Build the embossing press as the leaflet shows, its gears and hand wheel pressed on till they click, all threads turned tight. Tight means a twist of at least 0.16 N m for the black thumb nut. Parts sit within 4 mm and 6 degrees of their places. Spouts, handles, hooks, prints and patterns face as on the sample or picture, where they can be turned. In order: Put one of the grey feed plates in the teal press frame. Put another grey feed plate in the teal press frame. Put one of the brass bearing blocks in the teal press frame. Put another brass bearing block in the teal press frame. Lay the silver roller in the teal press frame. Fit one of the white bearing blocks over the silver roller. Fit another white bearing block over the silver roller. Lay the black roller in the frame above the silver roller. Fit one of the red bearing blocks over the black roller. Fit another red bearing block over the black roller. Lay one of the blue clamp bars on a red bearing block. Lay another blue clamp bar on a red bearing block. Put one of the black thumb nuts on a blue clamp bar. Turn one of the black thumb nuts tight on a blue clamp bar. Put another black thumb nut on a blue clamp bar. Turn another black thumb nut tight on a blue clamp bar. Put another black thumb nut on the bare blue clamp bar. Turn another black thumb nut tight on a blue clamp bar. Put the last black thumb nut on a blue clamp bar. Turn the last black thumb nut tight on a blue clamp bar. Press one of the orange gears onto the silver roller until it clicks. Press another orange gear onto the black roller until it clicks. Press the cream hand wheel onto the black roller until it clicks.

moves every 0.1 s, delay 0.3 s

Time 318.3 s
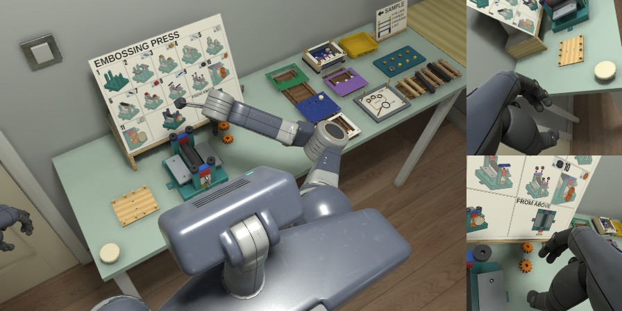C554 R489736457495600503518498598050t515514625i524580625m506579626r490540566l479539560e561710417 L370728359500600500452500413033t515477624i524429626m506429626r490460566l478461559e382699270

R508548520502524500500e479517497
R506539514502518500500
R504530509502511501500
R503519504501505500500
R501510500
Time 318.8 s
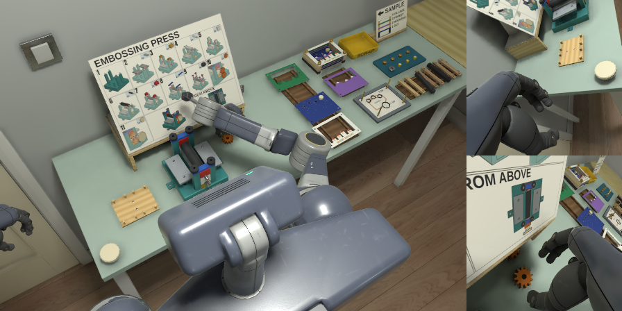C554 R495761472497600507566497575050t515514625i524580625m506579626r490540566l479539560e552719416 L370728359500600500452500413033t515477624i524429626m506429626r490460566l478461559e382699270

R501504499500500500500
R501501499
hold
hold
R501503500
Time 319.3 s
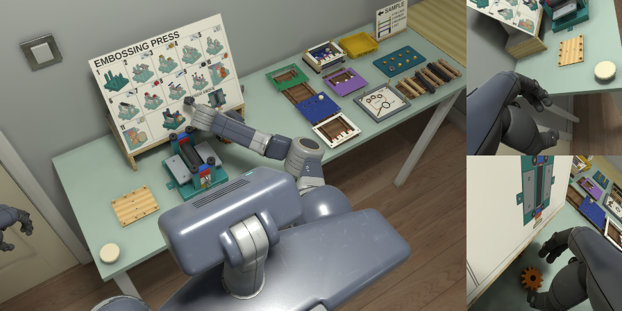C554 R496768474497600509571496570050t515514625i524580625m506579626r490540566l479539560e548723415 L370728359500600500452500413033t515477624i524429626m506429626r490460566l478461559e382699270

R501507500500500501500
R501510500
R502512501
R501511500
R501507500
R501503500
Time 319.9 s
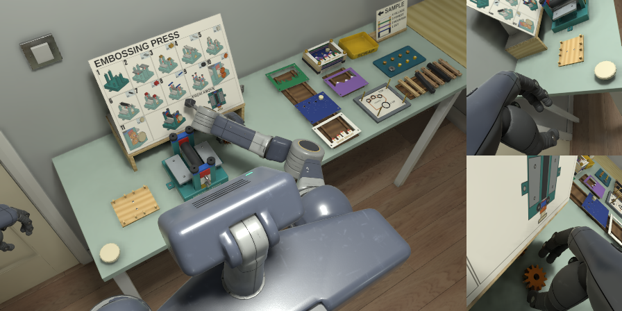C554 R496772474496600509571497570050t515514625i524580625m506579626r490540566l479539560e548724414 L370728359500600500452500413033t515477624i524429626m506429626r490460566l478461559e382699270

hold
hold
Rt500505500i500495501m500495500
hold
Ri500495500m500495500
Rt500505500i500494500m500495500
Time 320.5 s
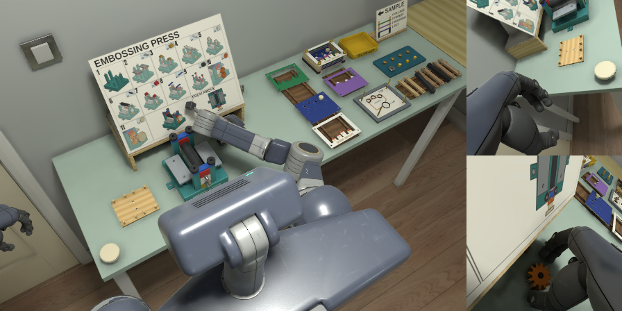C554 R496775474496600509571497570050t515514624i524579625m506579626r490540566l479539560e548726413 L370728359500600500452500413033t515477624i524429626m506429626r490460566l478461559e382699270

Ri500494500m500494500
Rt500505500i500494500m500494500
Rt500502500i500493500m500494500
Ri500498499m500499499
Rt501511498i499496499m500496498r500500499l500500499
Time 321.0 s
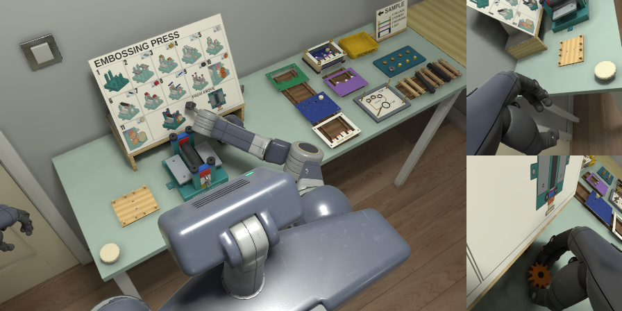C554 R496775474496600509571497570035t515520625i524570626m506570626r490540566l479539560e548726413 L370728359500600500452500413033t515477624i524429626m506429626r490460566l478461559e382699270

Rt502520496i499493498m500493497r500500497l500500497
Rt502524493i499490497m500490496l501500497
Rt501522494i499490497r500500497
Rt501522494i498489497m500487496r500500497l501501497
Rr500500497
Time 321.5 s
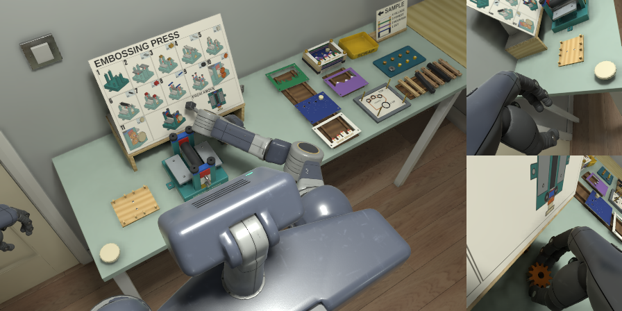C554 R496775474496600509571497570031t515522624i524567625m506569625r490540564l479539558e548726413 L370728359500600500452500413033t515477624i524429626m506429626r490460566l478461559e382699270

Rr500500497l500500498
Rr500500497l500500498
hold
R501498499
R501495499i499490497r500501498l500501499
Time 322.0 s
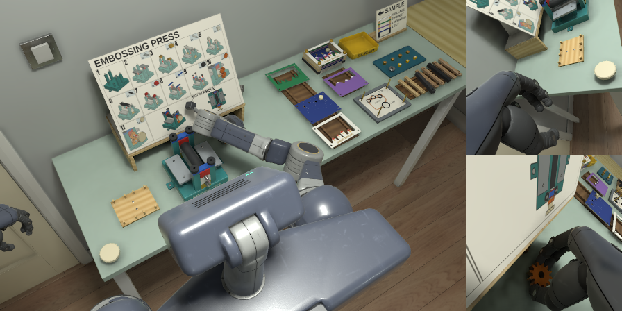C554 R496775474496600509571497570029t516523624i524566625m506569626r490540560l479539554e548726413 L370728359500600500452500413033t515477624i524429626m506429626r490460566l478461559e382699270

R504489495e505495502
R509481486e513495501
R513482479t500521494r499501499l500501499e517500498
R515490476e518505494
R512497481e513506494
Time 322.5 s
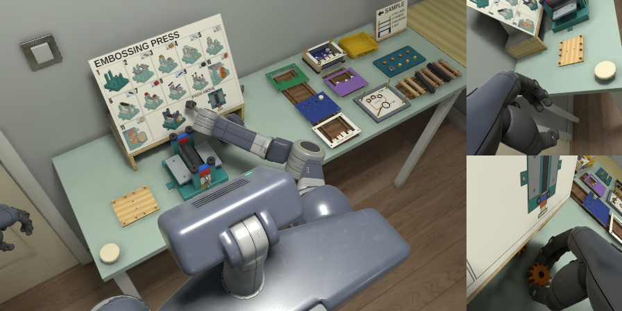C554 R497771473496600509571496570029t516523624i524566625m506569626r491541557l479541552e549725414 L370728359500600500452500413033t515477624i524429626m506429626r490460566l478461559e382699270

R506499492m500487495r500502499e505502498
R502501498
hold
hold
B499497500
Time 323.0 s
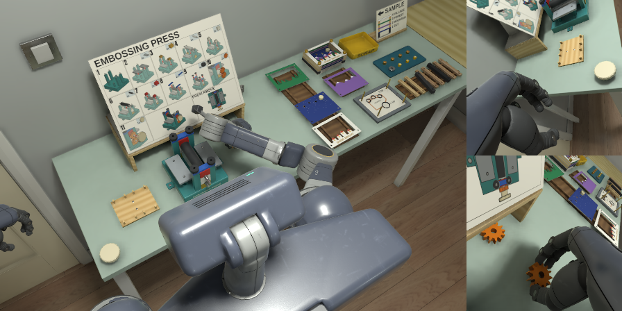C554 R502767464496600509571496570029t515523624i524565625m506569626r490542556l478541551e557726412 L370728359500600500452500413033t515477624i524429626m506429626r490460566l478461559e382699270

B495487500
B489473500
B484461500
B480452500
R503499500500500501500 B478447499
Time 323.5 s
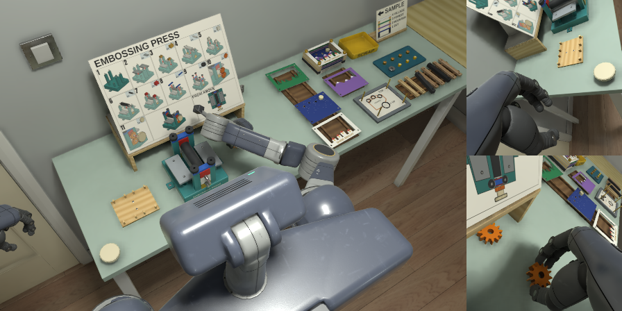C554 R505767465497600509571496570029t515523624i524565625m506569625r490543556l478541551e559726412 L372729360501600500452500412033t515477624i524429626m506429626r490460566l478461559e384699271

B478447499
Rt502522494 B480451500
B484458500
B488469500
R499500499 B493482500
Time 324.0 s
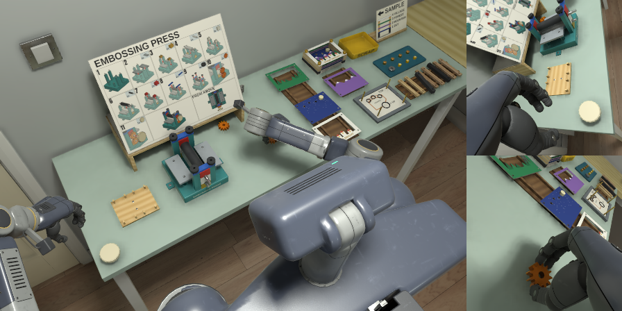C554 R536767469496600509571497570029t515523624i524565625m506569625r490543556l478541551e587726416 L403728365500600500451500413033t515477624i524429626m506429626r490460566l478461559e412699275

hold
hold
hold
hold
hold
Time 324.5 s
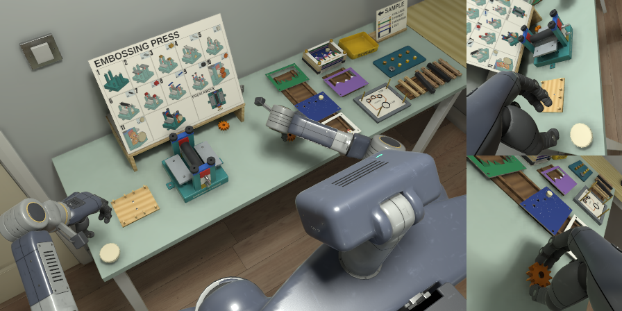C554 R548768472496600509571497570029t515523624i524565625m506569625r490543556l478541551e603726419 L416728367500600500451500413033t515477624i524429626m506429626r490460566l478461559e427699278

hold
hold
hold
hold
hold
